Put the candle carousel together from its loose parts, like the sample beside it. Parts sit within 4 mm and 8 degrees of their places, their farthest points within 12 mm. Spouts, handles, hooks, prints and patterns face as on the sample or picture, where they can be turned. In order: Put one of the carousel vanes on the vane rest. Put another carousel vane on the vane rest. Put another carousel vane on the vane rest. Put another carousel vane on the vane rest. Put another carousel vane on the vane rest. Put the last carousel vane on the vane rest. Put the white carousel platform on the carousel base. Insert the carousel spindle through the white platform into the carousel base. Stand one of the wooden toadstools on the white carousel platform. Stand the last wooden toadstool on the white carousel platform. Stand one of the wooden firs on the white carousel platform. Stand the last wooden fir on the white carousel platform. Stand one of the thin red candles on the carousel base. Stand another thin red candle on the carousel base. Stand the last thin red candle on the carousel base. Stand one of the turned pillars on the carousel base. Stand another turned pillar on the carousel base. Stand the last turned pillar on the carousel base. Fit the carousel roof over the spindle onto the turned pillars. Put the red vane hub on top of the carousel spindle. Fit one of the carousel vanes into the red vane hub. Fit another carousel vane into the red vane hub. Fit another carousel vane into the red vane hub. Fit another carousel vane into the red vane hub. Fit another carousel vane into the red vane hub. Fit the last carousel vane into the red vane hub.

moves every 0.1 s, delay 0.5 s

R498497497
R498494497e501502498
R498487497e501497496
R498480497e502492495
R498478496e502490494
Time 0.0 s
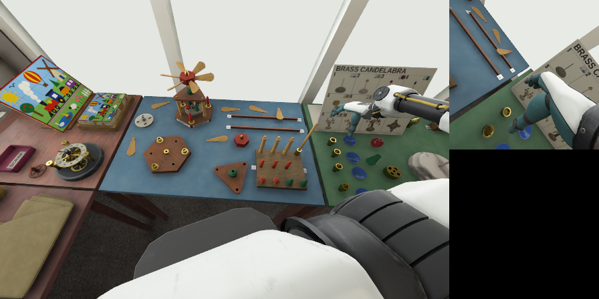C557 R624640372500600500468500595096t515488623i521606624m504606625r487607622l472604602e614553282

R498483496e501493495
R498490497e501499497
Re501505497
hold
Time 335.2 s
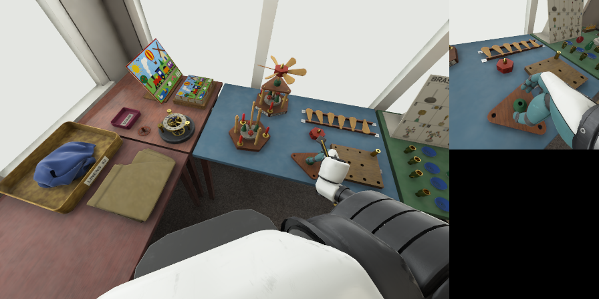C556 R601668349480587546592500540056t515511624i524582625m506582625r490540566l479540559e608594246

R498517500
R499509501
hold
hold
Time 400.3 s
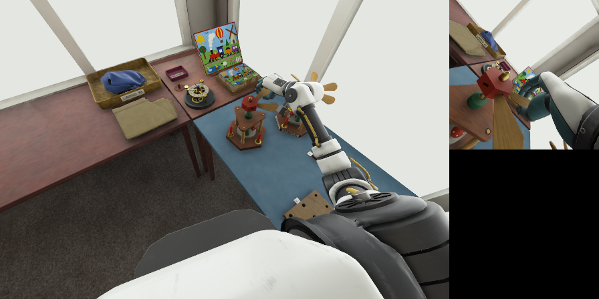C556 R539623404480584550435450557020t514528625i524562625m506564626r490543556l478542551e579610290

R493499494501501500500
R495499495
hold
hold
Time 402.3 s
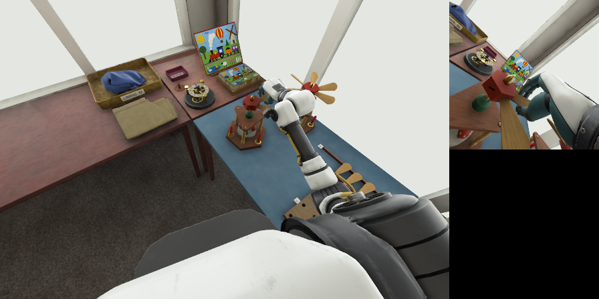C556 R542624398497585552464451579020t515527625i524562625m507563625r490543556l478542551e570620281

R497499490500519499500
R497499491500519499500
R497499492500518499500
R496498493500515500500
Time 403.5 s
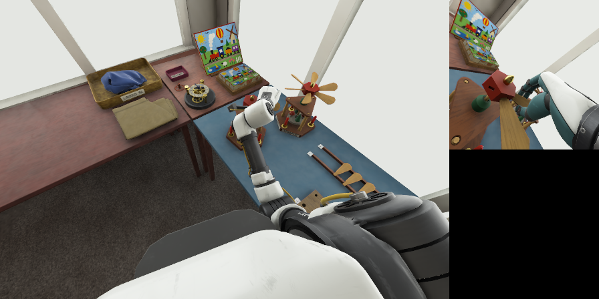C556 R542624388530586542522451584022t515526625i524562626m507564625r490543556l478542551e537628276

Rr500500502l500499502
Rr500500502l500500502
R499497499t500501500
R497492496r500500502l500500502
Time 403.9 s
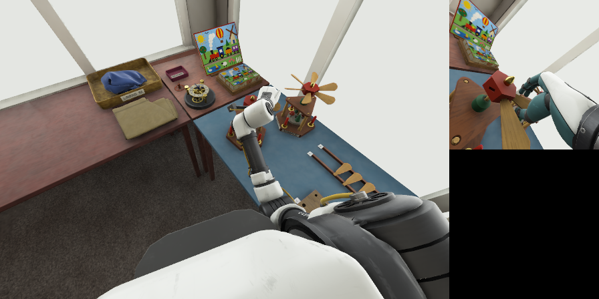C556 R542624388530586542522451584040t515518625i524573626m507574625r490541559l479540553e536628276

R495485492r500500502
R494483491r500500502l500500502
R494486493r500500502
R496491496l501500501
Rr500499501
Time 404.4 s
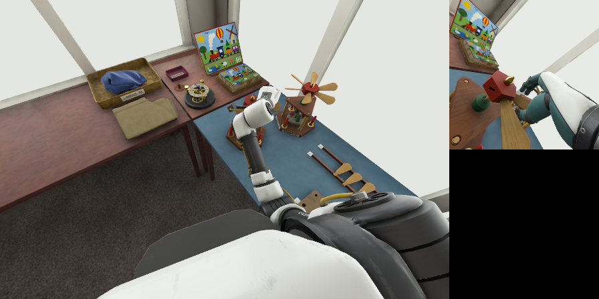C556 R542624388530586542522451584041t515519625i524575626m507575625r490541562l478540556e536628277

Rr500499501l501499501
hold
hold
R492485495495493501500
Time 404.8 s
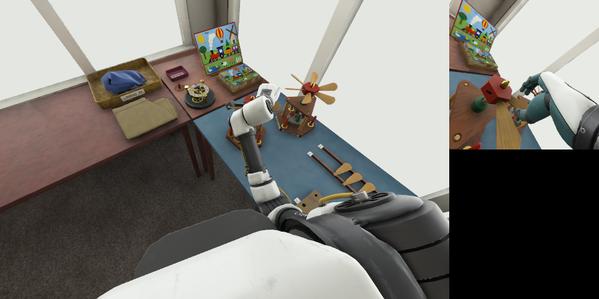C556 R540619386530586542522451584040t515519625i524575626m507575625r490541565l478540558e533628276

R485473491490486502500
R483471490489484502500
R486480491490486502500
R491488494494491501500
hold
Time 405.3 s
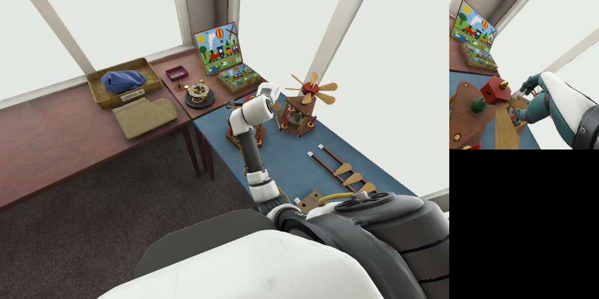C556 R540618385530586542522451584040t515519625i524575626m507575625r490540566l479539560e533628277

hold
hold
B497501495
B489505483
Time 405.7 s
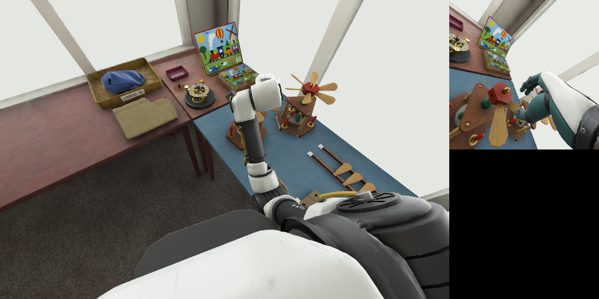C556 R534609382520592534505464593040t515519625i524575626m507575625r490540566l479539560e532625284

B482508470
B480509466
B486506477
hold
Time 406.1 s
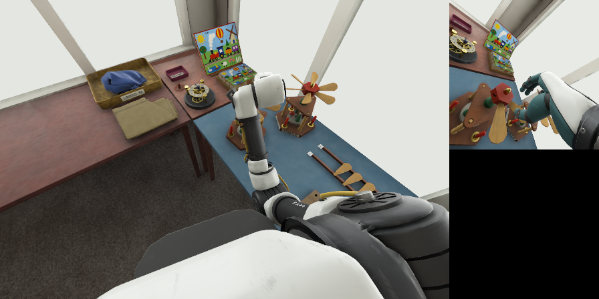C556 R533608381518593533502466594040t515519625i524575626m507575625r490540566l479539560e532625285

hold
hold
hold
hold
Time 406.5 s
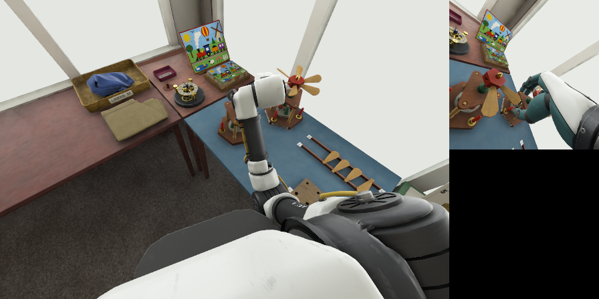C556 R533607381518592533502466594040t515519625i524575626m507575625r490540566l479539560e531625286

hold
hold
hold
hold
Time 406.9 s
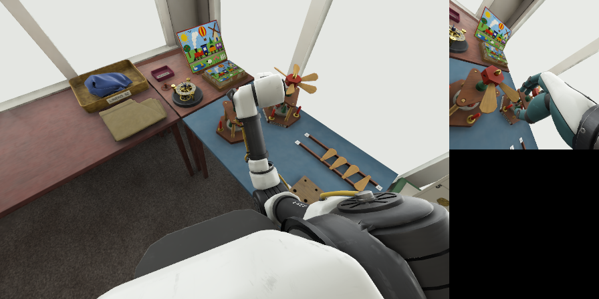C557 R533608382518593533502466594040t515519625i524575626m507575625r490540566l479539560e532624284

hold
R514505501497496499500
R529512502493492499500
R539519502490490499500
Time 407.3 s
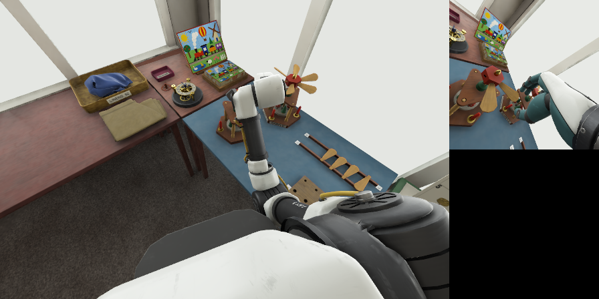C556 R533608381518593533502466594040t515519625i524575626m507575625r490540566l479539560e532625285

R542525501489489499500
R542528500489488499500
R541529499489489499500
R540528498489489500500
